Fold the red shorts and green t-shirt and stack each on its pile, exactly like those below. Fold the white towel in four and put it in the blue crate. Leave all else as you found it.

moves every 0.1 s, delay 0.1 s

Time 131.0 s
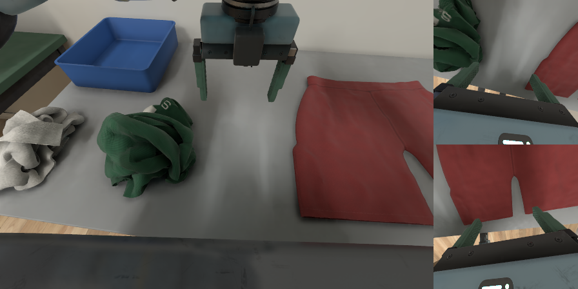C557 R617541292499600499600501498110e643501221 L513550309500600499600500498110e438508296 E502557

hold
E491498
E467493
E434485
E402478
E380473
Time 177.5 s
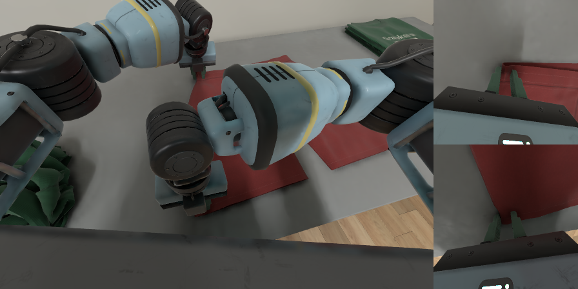C557 R495593269504599487597500522023e567535297 L486592383495594534599500514021e444535302 E503557

R504502501 L503502500
R503502500500500500494 L503501501500500500493
R503502500 L505501501499500500493
R503502501499500500494 L505502501
R504502501499500500494
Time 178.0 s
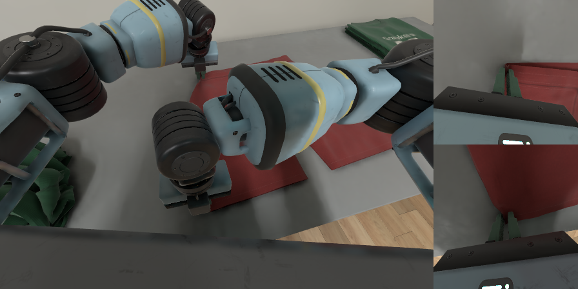C557 R496593269503599487597500522007e569535297 L488592384495594534599500514006e447535302 E503557

R504502501
L500502501500500500495
hold
hold
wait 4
R504497501 L501499501501500500500
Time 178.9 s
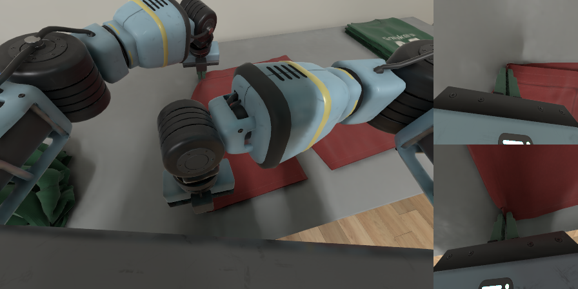C557 R497593270503599486597500522006e571535297 L489592384495594533599500514003e448535302 E503557

R506491502499500499500 L503496501
R508485502 L504492501501500500500
R509482503498501500500 L504490501501500500500
R509479503498501500500 L504489501501500500500
R510478504498501499500 L504488502502500500500
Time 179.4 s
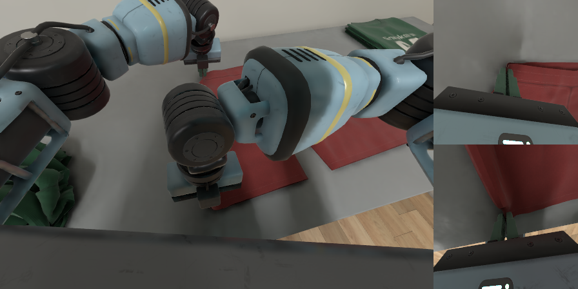C557 R500587271503599485598500522006e574532296 L490589384495594535599500514003e449534302 E503557

R511476504498501499500 L505487502
R511475504498501500500 L505487501502500501500
R512475504498501500500 L505487501
R512474504497501499500e511484496 L505486502502500500500
R512474504 L505486502
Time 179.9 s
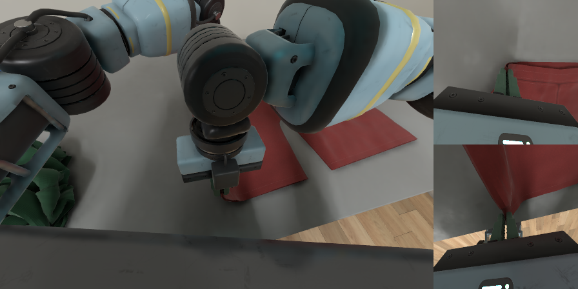C557 R507572273504598481598500520006e582524294 L493582385494592538599500514003e451530301 E503557

R511475504498501499500 L505487501502500500500
R511476504498501500500 L505489501
R511477504498501500490 L504488502501500500500
R510479503498501499500 L504488502501500500500
R508481503498500499500 L504490501502500501500
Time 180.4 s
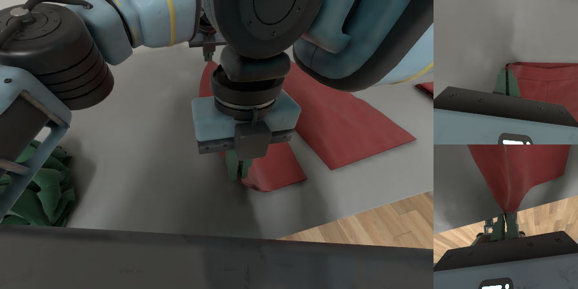C557 R513559276504597477598500518005e588519292 L496575386495591540599499514003e454527301 E503557

R507484503 L503492501
R506488502499501500500 L502494501
R504493501 L501496500
R501498500
hold
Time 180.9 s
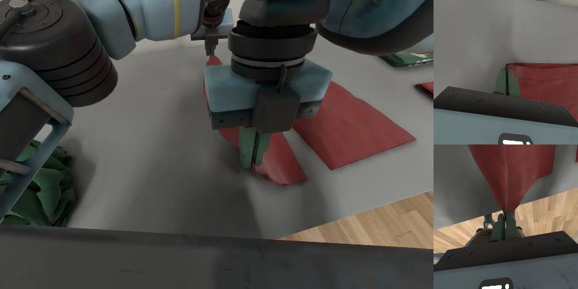C557 R516552277504597475599500517005e590517291 L497572386494591542599500514003e456526300 E503557

hold
hold
hold
hold
B500498501
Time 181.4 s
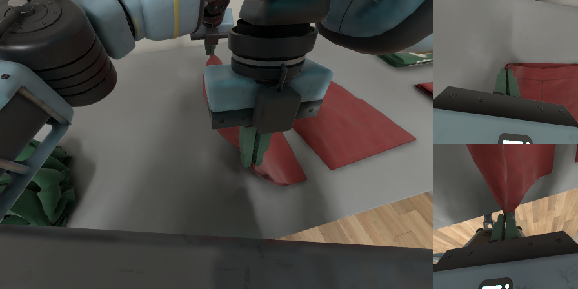C557 R516553277504597475599500517005e590517291 L497572386494591542599500514003e456526300 E503557

B501495502
B501492503
B502490503
B502487504
B503485506
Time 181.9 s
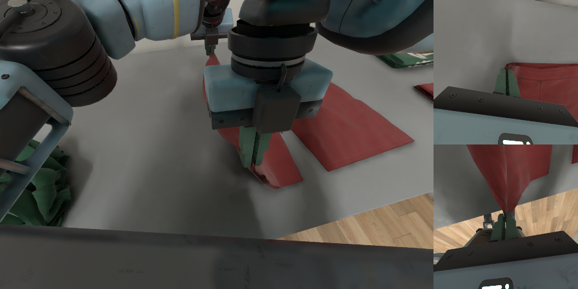C557 R516553277504597475599500517005e589517291 L497572386494591542599500514003e455526300 E503557

B503482507
B503480507
B503478508
B504475509
B505473509
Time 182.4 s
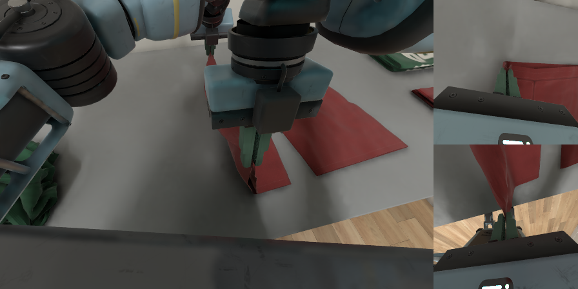C557 R516553277504597475599500517005e590517291 L497572386494591542599500514003e456526300 E503557

B505471510
B505470511
B505468512
B506467512
B506465512
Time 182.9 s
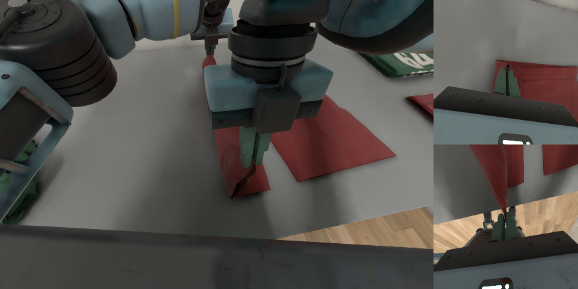C557 R516553277504597475599500517005e588517291 L497572386494591542599500514003e455526300 E503557

B506464513
B507463514
B507462514
B506462513
B506462514
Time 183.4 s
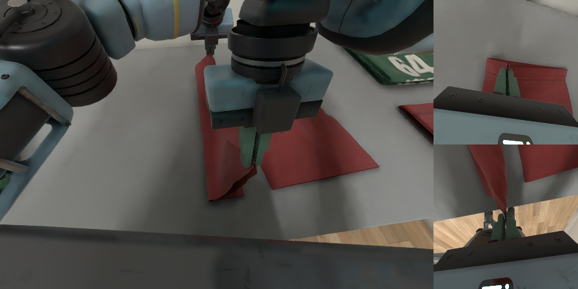C557 R516553277504597475599500517005e588517291 L497572386494591542599500514003e454526300 E503557

B507461514
B507461514
B507461514
B507462514
B506462513
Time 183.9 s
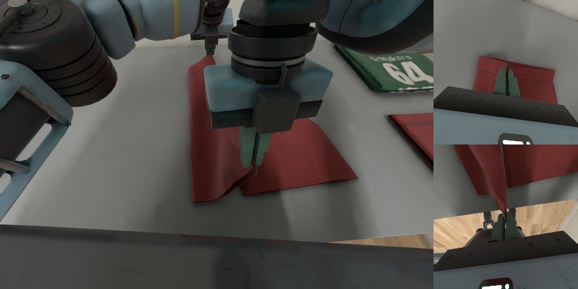C557 R516553277504597475599500517005e588517291 L497572386494591542599500514003e454526300 E503557

B506463513
B506464513
B506465513
B506466512
B506468512
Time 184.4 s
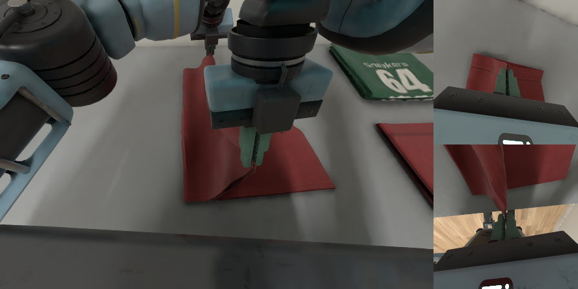C557 R516553277504597475599500517005e588517291 L497572386494591542599500514003e455526300 E503557

B505469511
B505471510
B505473510
B504475509
B503477508
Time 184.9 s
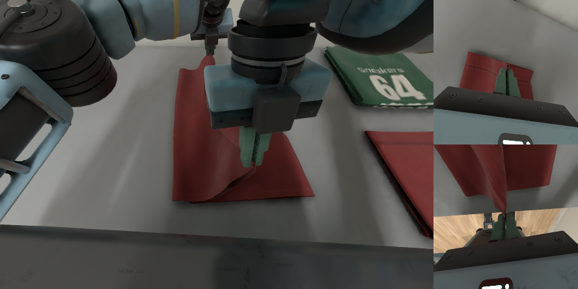C557 R516553277504597475599500517005e588517291 L497572386494591542599500514003e455526300 E503557

B503479508
B503482507
B503484506
B503487504
B502489504
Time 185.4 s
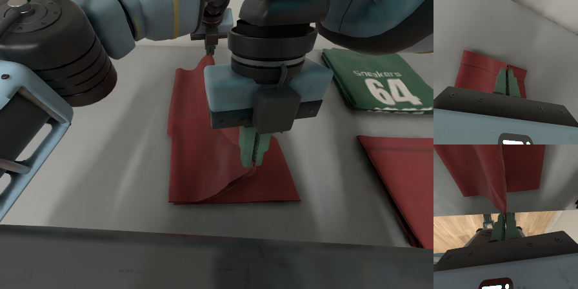C557 R516553277504597475599500517005e589517291 L497572386494591542599500514003e455526300 E503557

B501492503
B501495502
B500497501
hold
hold
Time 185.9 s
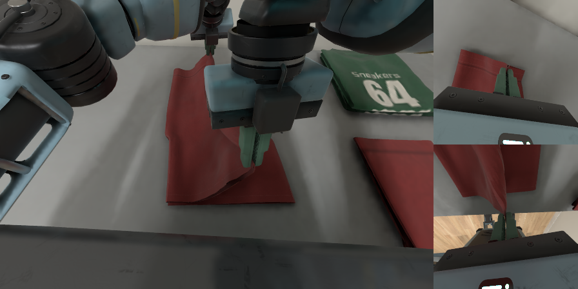C557 R516553277504597475599500517005e590517291 L497572386494591542599500514003e456526300 E503557

hold
hold
hold
hold
R504502500500500503500 L502501500501500501500
R509505500500501507500 L504502500501501502500
